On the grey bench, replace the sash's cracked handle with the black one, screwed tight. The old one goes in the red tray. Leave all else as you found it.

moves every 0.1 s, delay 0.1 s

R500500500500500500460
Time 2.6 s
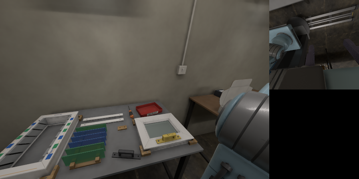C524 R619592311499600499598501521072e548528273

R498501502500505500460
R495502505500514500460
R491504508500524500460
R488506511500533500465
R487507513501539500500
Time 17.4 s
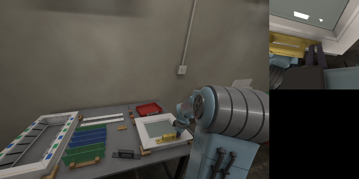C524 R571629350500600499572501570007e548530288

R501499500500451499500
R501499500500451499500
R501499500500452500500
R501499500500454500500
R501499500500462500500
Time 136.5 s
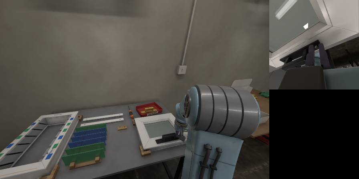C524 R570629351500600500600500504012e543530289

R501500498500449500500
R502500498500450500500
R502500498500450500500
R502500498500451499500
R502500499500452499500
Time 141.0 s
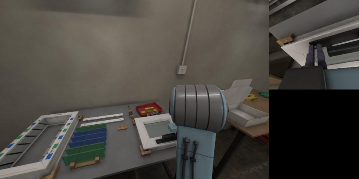C524 R572629351500600500400500493007e535531294

R500501501500492500510
R501501501500483500505
R501501502500468500500
R501500503500454499500
R500500503500448499500
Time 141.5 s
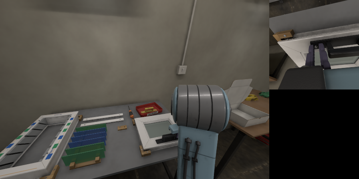C524 R572629351500600500406500467012e536531294

R498500502500446500500
R498500502500446500500
R498500501500448499500
R497500501500447499500
R497500500500447500500
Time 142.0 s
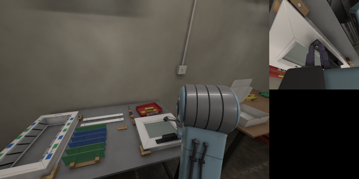C524 R572629352500600500476500403012e540531293

R497500500500447500500
R497500499500446499500
R498500498500448499500
R498500498500449499500
R498500498500449500500
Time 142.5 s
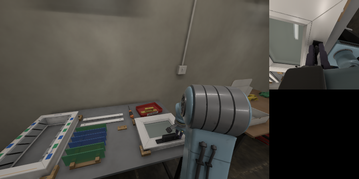C524 R570629352500600500568500427012e542531291

R499500497500450500500
R500499497500450499500
R500499497500450499500
R500500497500449500500
R501500498500450500500
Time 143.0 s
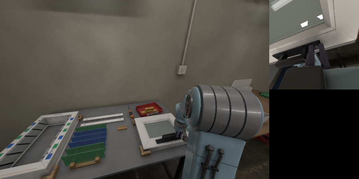C524 R570629351500600500599500515012e543530289

R502500498500450499500
R502500498500450499500
R502500498500451500500
R502500499500452500500
R503500499500451500500
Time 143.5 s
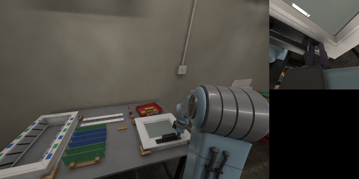C524 R571629349500600500539500592012e545530288

R503500500500452500500
R502500501500456500500
R500500502500464499500
R500500501500480500500
R500500500500493500500
